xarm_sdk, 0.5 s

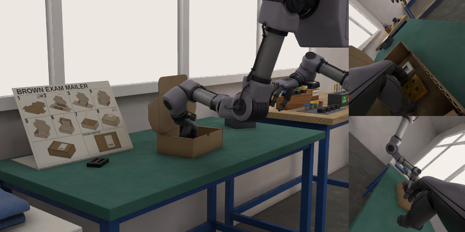R 383 -162 961, 17 42 -89, -3 91 42, 42, tips 15 19 125, 23 75 126, 5 76 126, -13 75 122, -34 76 109. L 495 218 822, 14 5 -99, -33 94 0, 48, tips 15 -16 124, 23 -79 126, 5 -79 126, -13 -74 121, -33 -72 110. Base. Camera -847 1288 1221, 79 -59 -16, -60 -80 0
right.set_servo_cartesian([383.1, -161.6, 961.4, 154.9, 9.8, 177.4])
right.set_gripper_position(370)
right.move_thumb(15.0, 18.5, 124.8)
right.move_index(23.0, 75.0, 125.6)
right.move_middle(5.0, 75.5, 125.7)
right.move_ring(-13.3, 75.4, 121.7)
right.move_little(-34.1, 75.8, 109.3)
left.set_servo_cartesian([495.1, 218.4, 821.6, -179.9, 8.3, -160.4])
left.set_gripper_position(428)
left.move_thumb(14.7, -15.8, 124.5)
left.move_index(23.4, -79.0, 125.8)
left.move_middle(5.0, -79.2, 125.8)
left.move_ring(-13.2, -74.3, 121.1)
left.move_little(-33.4, -72.4, 109.6)
base.move(0.0, 0.0, 0.0)

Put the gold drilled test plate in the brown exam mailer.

right.set_servo_cartesian([383.0, -161.4, 961.3, 154.9, 9.8, 177.5])
right.set_gripper_position(371)
right.move_thumb(15.1, 18.3, 124.8)
right.move_index(22.6, 75.5, 125.5)
right.move_middle(5.0, 75.6, 125.7)
right.move_ring(-12.9, 75.8, 121.7)
right.move_little(-34.3, 75.9, 109.3)
left.set_servo_cartesian([495.1, 218.8, 821.3, -180.0, 8.1, -160.4])
left.set_gripper_position(555)
left.move_thumb(14.7, -9.3, 124.3)
left.move_index(24.1, -84.3, 125.6)
left.move_middle(5.0, -88.0, 124.7)
left.move_ring(-14.5, -85.1, 121.1)
left.move_little(-35.7, -84.7, 109.8)
base.move(0.1, 0.0, 0.0)
